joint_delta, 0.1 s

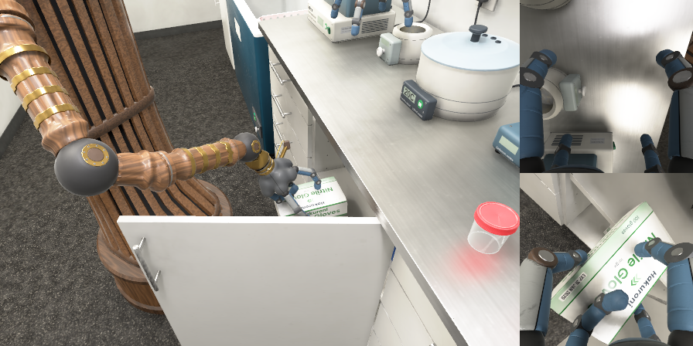R joints 25 54 -116 91 26 -46 139, 602 118 610, 35 38 -86, 73 -69 -1, 115, tips 0 -55 181, 72 0 179, -2 79 182, 17 3 124. L joints -26 90 83 101 -91 -97 15, 653 469 1071, 0 0 -100, 0 -100 0, 195, tips 0 110 179, 110 0 179, 0 -110 179, -110 0 179. Torso joints 326. Camera 994 -586 1422, -46 60 -65, 83 55 -8

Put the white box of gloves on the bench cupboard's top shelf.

R422514539413561532462485t500517496i500500500m502477499r499500501 L500499501502501500499500
